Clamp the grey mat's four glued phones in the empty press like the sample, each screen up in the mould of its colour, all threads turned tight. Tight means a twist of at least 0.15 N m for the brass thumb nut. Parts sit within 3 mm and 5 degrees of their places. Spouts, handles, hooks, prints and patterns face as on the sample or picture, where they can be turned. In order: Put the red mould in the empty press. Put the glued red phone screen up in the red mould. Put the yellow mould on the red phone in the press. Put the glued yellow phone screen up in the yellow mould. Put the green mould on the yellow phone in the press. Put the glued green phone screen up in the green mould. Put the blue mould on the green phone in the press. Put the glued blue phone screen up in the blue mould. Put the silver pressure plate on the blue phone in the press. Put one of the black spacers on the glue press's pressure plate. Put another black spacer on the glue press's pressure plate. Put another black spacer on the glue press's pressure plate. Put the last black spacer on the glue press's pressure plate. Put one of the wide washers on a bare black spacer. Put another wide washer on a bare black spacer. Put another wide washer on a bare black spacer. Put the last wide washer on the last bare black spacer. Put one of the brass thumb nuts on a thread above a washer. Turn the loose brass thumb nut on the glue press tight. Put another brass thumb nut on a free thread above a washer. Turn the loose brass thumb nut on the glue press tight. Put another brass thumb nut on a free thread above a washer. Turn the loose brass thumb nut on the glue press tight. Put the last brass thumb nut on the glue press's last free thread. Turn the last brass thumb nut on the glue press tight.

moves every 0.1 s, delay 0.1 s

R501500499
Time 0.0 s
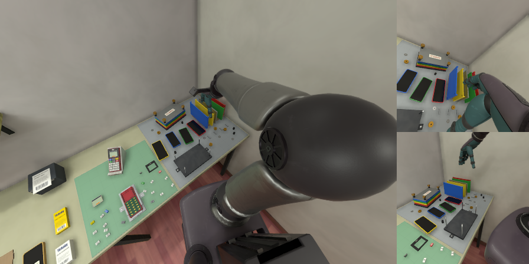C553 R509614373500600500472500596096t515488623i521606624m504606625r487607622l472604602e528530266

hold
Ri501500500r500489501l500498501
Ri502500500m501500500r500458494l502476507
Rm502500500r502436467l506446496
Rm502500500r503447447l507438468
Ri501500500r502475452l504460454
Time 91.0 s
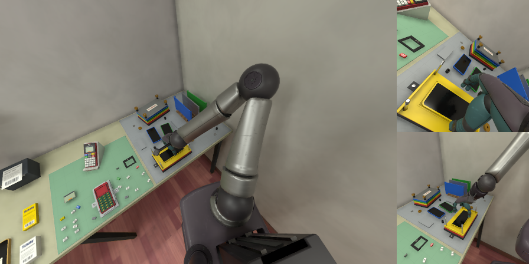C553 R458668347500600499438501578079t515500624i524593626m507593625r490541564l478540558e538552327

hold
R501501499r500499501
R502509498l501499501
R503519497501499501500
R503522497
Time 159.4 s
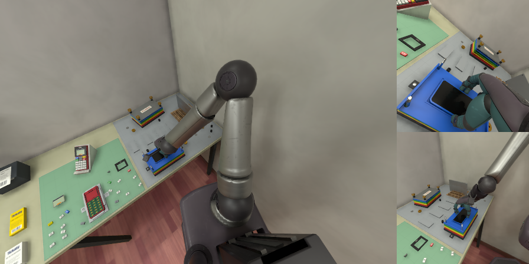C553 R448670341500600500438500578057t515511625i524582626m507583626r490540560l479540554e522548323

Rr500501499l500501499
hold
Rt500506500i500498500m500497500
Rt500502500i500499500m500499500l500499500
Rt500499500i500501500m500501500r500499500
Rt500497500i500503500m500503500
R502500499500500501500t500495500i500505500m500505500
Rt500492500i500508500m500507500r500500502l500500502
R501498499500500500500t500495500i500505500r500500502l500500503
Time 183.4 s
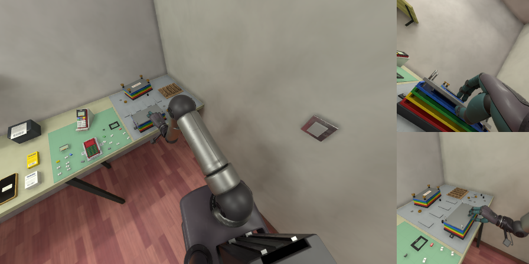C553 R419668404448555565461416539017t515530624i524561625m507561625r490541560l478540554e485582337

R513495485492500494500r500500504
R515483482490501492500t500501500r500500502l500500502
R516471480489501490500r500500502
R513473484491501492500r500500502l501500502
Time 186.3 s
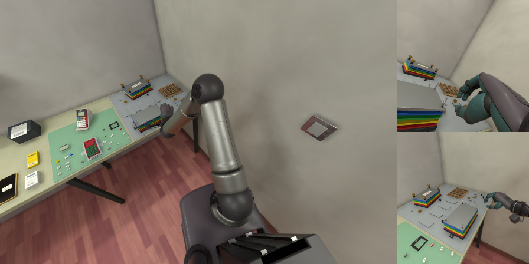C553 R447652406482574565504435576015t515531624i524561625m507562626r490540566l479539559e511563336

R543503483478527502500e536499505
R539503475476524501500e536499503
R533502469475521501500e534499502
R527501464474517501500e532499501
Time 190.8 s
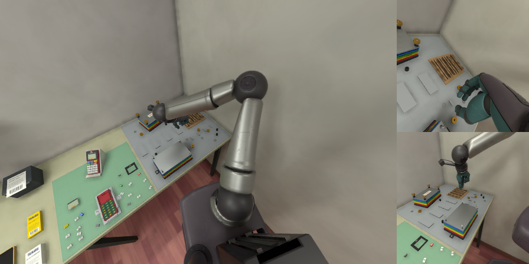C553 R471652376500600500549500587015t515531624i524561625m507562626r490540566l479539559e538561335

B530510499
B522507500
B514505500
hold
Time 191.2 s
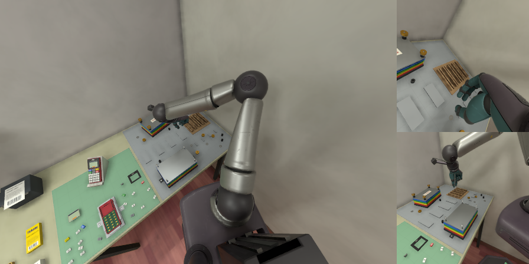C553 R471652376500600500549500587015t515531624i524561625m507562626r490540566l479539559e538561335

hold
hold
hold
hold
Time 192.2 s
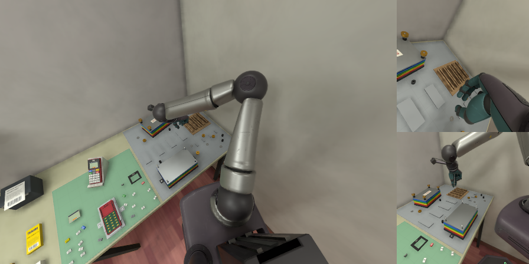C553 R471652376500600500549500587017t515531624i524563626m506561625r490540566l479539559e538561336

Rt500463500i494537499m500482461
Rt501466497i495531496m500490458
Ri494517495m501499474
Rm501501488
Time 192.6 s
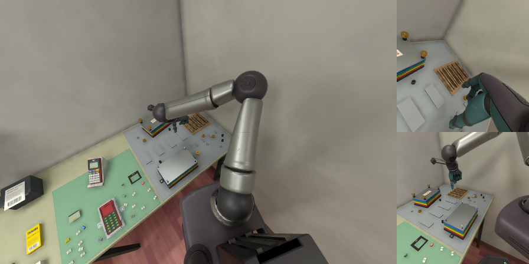C553 R471652376500600500549500587063t515494625i518601625m506543582r490540566l479539559e538561336

Rm500500496
Rm500500498
hold
R499502501t500511501i500482502
R496506505500499500500
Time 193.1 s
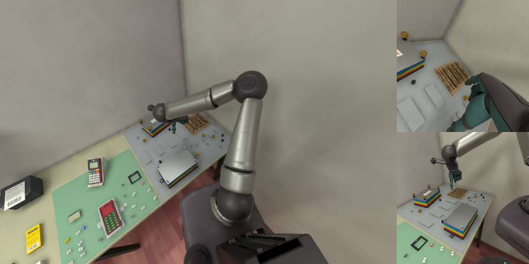C553 R471652376500600500549500587071t516489623i515605624m506544575r490540566l479539559e538562336

R492511508t500514501i500484501
R489514511500498500500t500511500i500489500
R487517514500498500500t500512500i500489500
R484519516500497501500t500512500i500488500
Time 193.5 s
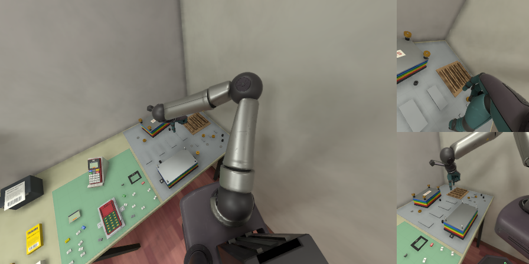C553 R468656379500600500548500588044t516505625i515584626m506544575r490540566l479539559e534566340

R482522519501497501500t500511500i500488500
R481524519501497500500t500510500i500495500
R481524520501497500500t500509500i500494500
R481524520500496500500t499509500
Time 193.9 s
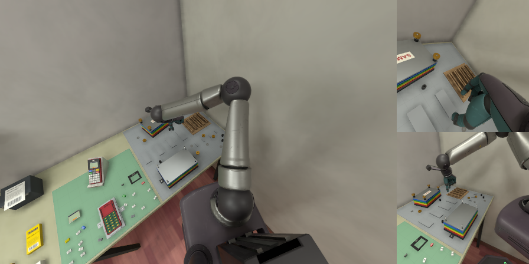C553 R461664386500600500545500589025t515518625i515572626m506544575r490540566l479539559e528573345

R481524520t500501499i500493499m500500499
R481524520500496500500t500503500i500498500m501500500
R481524519501497501500t500503499i500496499m500500499
R482524519501497501500t500508499i500494499m500500498r500500498l500500498
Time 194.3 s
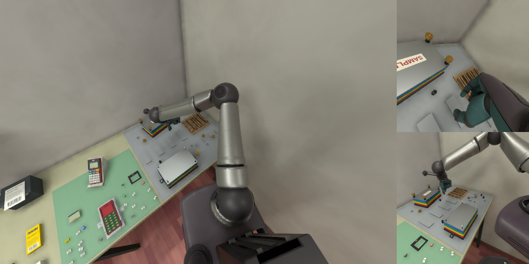C553 R454673394500600499541500591018t515523624i516568625m506543574r490540566l479539559e521582349

R483524517501497501500t500501500i500499500m499500500r501500500l500500501
R485524516500497500500i500503501m500500501l500500501e485527508
R488523513500497500500t500498501r500500501
R491520510i499502500
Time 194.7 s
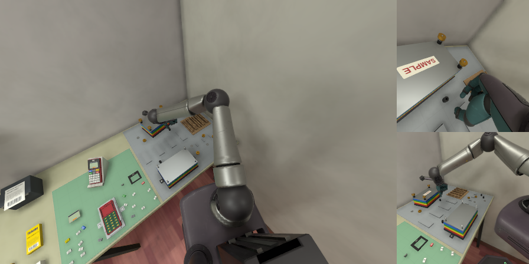C553 R448682400500600500537500593015t515526624i516567626m506543574r491540566l479539560e515591352

R495516506
R498514503
R499510501
hold
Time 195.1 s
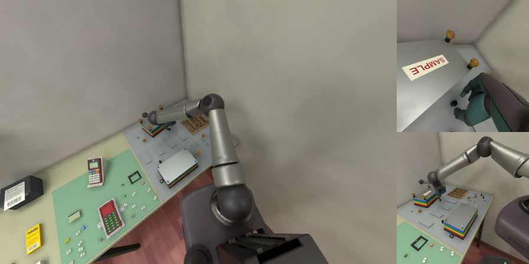C553 R446688402500600500536500593015t515526625i515568625m506543574r490540566l478539560e513595353

hold
hold
R501504500
R501509500
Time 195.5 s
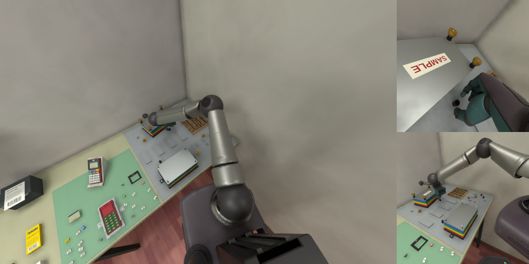C553 R445689403500600500536500593015t515526625i515568625m506543574r490540566l478539560e513595353

R501511500
R501510500
hold
hold
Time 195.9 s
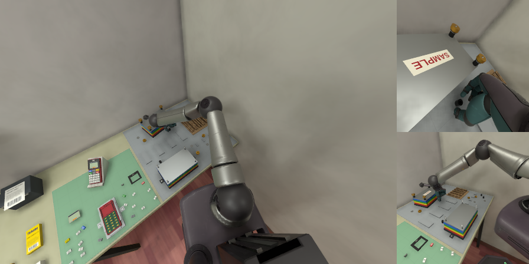C553 R445693403500600500536500593015t515526625i515568625m506543574r490540566l478539560e512598353

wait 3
Rt500506500i500495500
hold
Rt500506500
Rt500505500i501495500
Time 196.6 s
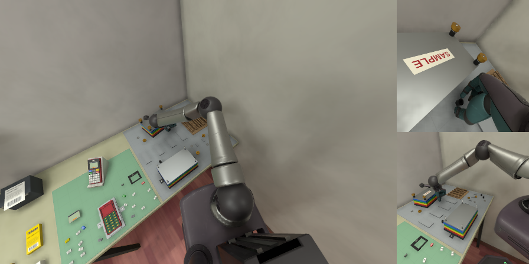C553 R445693403500600500536500593008t515530625i515564625m506543574r490540566l478539560e512598353

Rt500505500i501495500
Rt500505500i501495500
Rt500502499i500498499
Rt500506498i500494498m500500499r500500499l500500499
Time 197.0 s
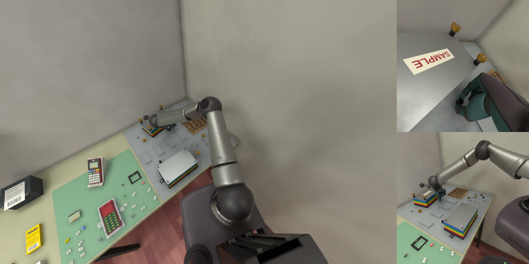C553 R445693403500600500536500593003t515534625i516561626m506543574r490540566l478539560e512598353

Rt501511496i501490496m500500497r500500497l501500497
Rt502513496i502488496
R501498499m500500497r500500497
R501492498i502488496m500500497r500500497l501500498
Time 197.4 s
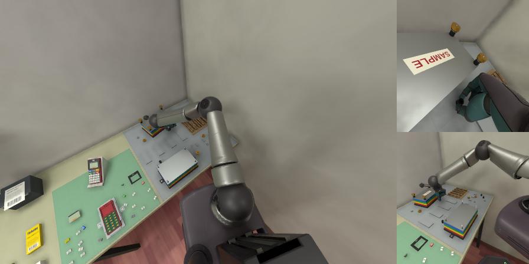C553 R445693403500600500536500593002t515535624i516559625m506544572r490540563l479539557e512598353

R501485493m500500497l501500498
R501478473t502513496m500500497r500500497l500500498
R501474451m500500497r500500497l500500498
R501472435e506470491
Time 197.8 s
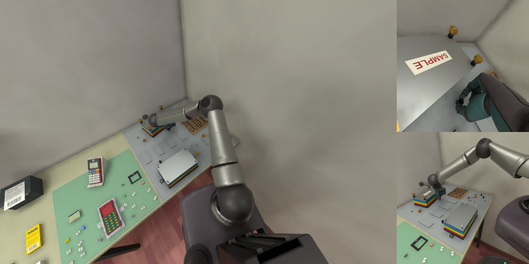C553 R445688397500600500536500593001t515535624i516559625m506544568r490540560l479539555e513591351

R501473429m500500497r500501497l500501498e503471490
R501474427e500473489
R500474426m500500497l500501498e495474488
R500474426e492475487
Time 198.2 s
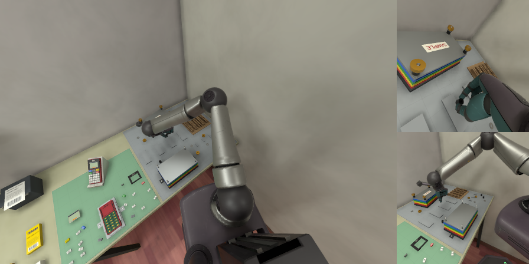C553 R445679373500600500536500593001t515535624i516559625m507544565r490541557l478540553e514581348

R501475426m500501498r499501499l500501499e489478487
R501475426e486480486
R501475426e483482486
R500475426r500502499e480483485
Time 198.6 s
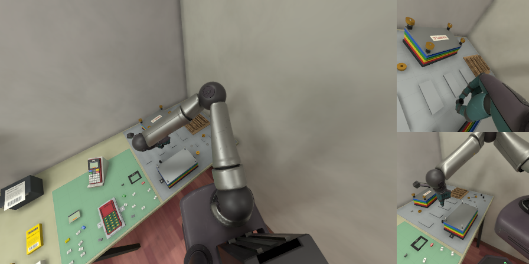C553 R445670347500600500536500593002t515535624i516559625m507545563r490541556l478541551e509573343

R500478430e478486485
R500489447e479494489
R501501467
R501506484
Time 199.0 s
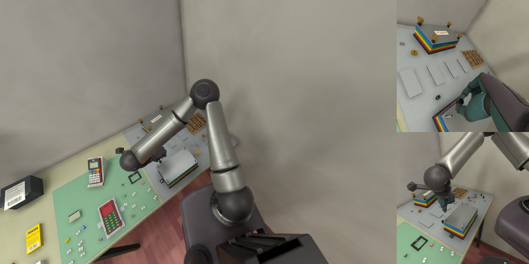C553 R445664326500600500536500593002t515535624i516559625m507545563r490543556l478542551e502570339

hold
hold
hold
hold
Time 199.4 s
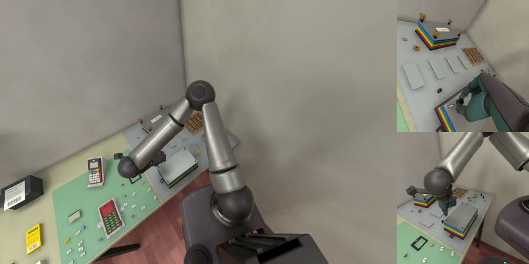C553 R445666323500600500536500593002t515535624i516559625m507545563r490543556l478542551e501571339

hold
R501500499
hold
hold
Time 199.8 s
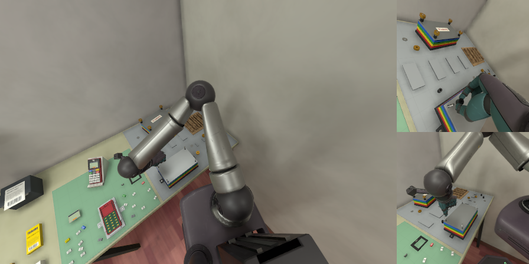C553 R445666323500600500536500593002t515535624i516559625m507545563r490543556l478542551e501571339

hold
hold
R500501499
R498502498
R496502497
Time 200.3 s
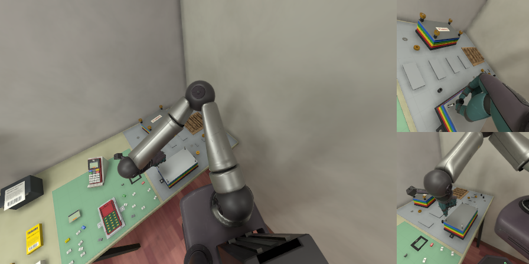C553 R444666323500600500536500593002t515535624i516559625m507545563r490543556l478542551e500571339

R495502496
R497502497
hold
R501502499
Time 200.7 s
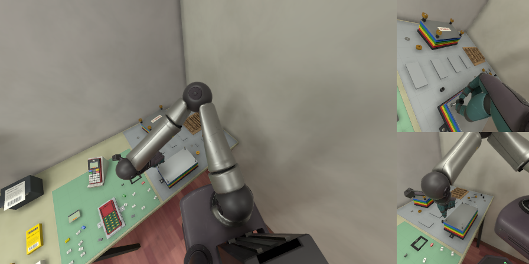C553 R443667322500600500536500593002t515535624i516559625m507545563r490543556l478542551e498572339

R501504499
R501506499
R501506500
R501506500
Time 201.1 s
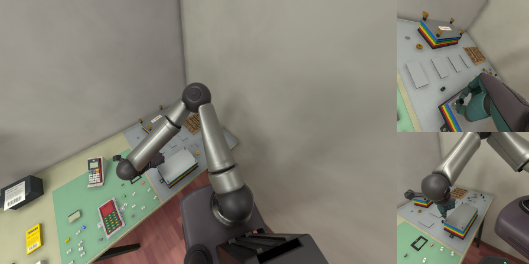C553 R443669322500600500536500593002t515535624i516559625m507545563r490543556l478542551e497573339

R501506499
R501506499
R501506499
R501505500
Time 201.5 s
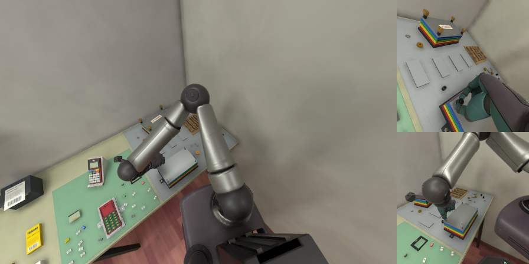C553 R443671322500600500536500593002t515535624i516559625m507545563r490543556l478542551e496574339

R501505499
R502506499
R502506499
R501506500
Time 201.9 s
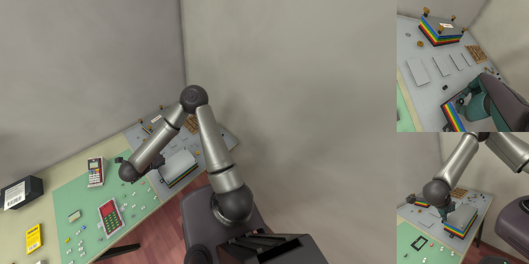C553 R443673322500600500536500593002t515536624i516559625m507545563r490543556l478542551e495576340

R501506500
hold
hold
hold
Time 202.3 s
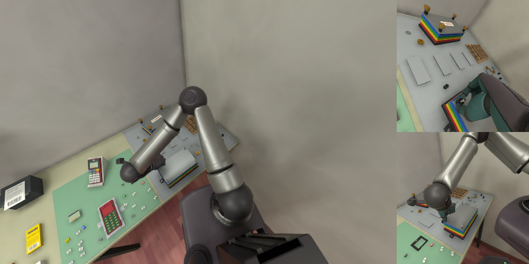C553 R443675322500600500536500593002t515535624i516559625m507545563r490543556l478542551e494577340

Rt501510497i501490497
Rt500504499i500496499
Rt500499500i500501500
R501498499t500497500i500503500
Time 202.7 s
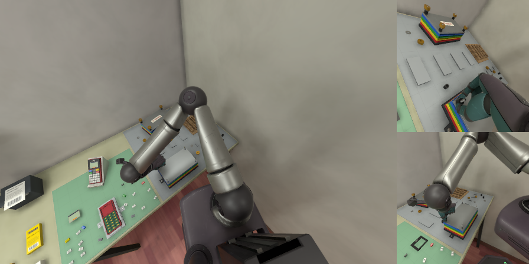C553 R443675322500600500536500593003t515535624i516560625m507545563r490543556l478542551e494577340

R501493499t500495500i500505500
R501486499t500491500i500509500m500501503r500499502l500499503
R502477499i500506500m500500505r500498506e510489498
R501470501t500495500m500497506r500499505l501497504
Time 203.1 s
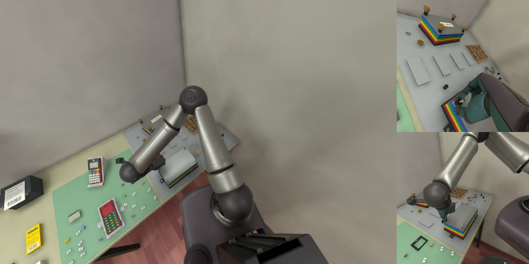C553 R442672322500600500536500593013t515528624i516567625m507545564r490542557l478541553e496574339

R500470509500498500500m500498508r500497505l501499505
R497476519500497500500r500498504l501499504
R495491533500495500500i499500500m500500502l500500503
R493506542500494500500m499501502r500500502l500500502
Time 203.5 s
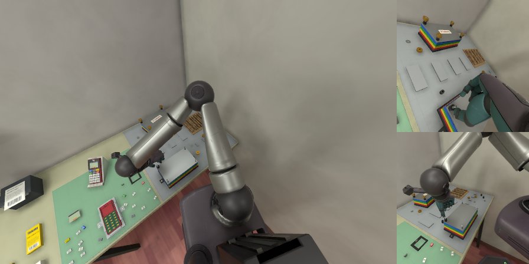C553 R442663326500600500534500594016t515525624i516569625m507543573r490539563l479539558e502570339

R494527536501493500500e504519514
R497544523501494500500r500501501
R499554509501494501500m500500501r500501501
R500554502500495501500r500501501
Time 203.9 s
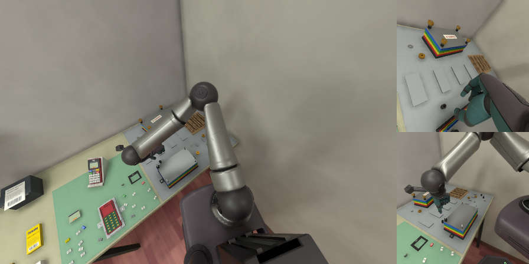C553 R439674338501600500527500596016t515525624i515569625m506544574r490540565l478539559e502578343

R502542499r500500501
R502529499
R501515499
hold
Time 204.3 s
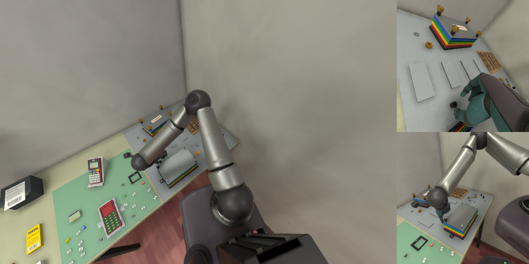C553 R440688338500600500523500597016t515525624i515569625m506543574r490540566l478539559e498585345

R501501499
hold
hold
R501504499
R501509499e496510502
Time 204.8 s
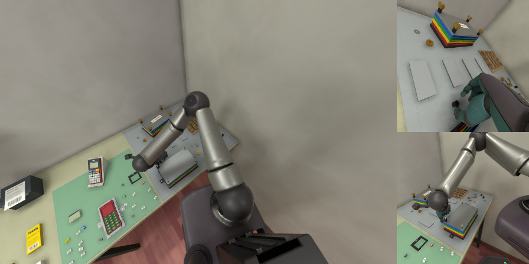C553 R439689338500600500523500597016t515525624i515569625m506543574r490540566l478539559e497586346

R500512499e495512502
R501510499e496510502
R501506499
hold
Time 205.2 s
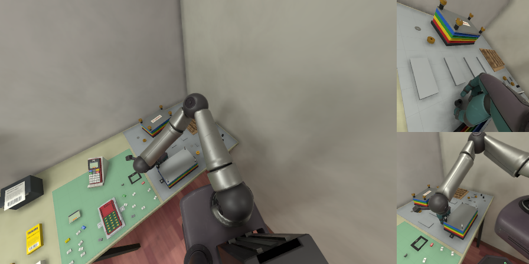C553 R439693338500600500523500597016t515525624i515569625m506543574r490540566l478539559e496589346

hold
hold
Rt500505500i500495500
hold
Rt500505500i500494500
